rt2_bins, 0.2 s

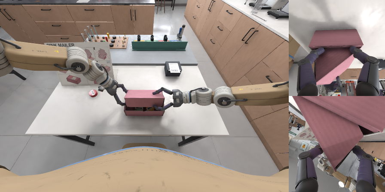R 375 -60 132, 17 91 -39, -92 0 -39, 54, tips 0 -35 146, 0 36 147. L 411 118 96, 0 -44 -90, 100 0 0, 70, tips 0 44 146, 0 -43 146. Base. Head 0 56. Camera 89 0 593, 56 0 -83, 0 -100 0

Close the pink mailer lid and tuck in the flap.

0 123 128 116 127 113 128 176 128 125 128 128 130 128 128 128 128 128 128 128 106 128 128 128 128 128 128 128 128 128 128 128
